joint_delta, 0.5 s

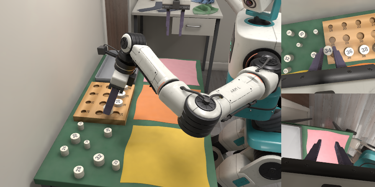R joints 122 53 -98 103 -63 99 -48, 414 -236 998, -1 9 -100, -98 -18 0, 50. L joints 91 62 -76 105 -102 92 51, 525 337 919, 34 7 -94, 18 -98 0, 33. Torso joints 252. Base. Camera 200 1015 1468, 25 -80 -55, -95 -30 0

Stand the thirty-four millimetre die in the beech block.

L482492495546489496554495 B500500500
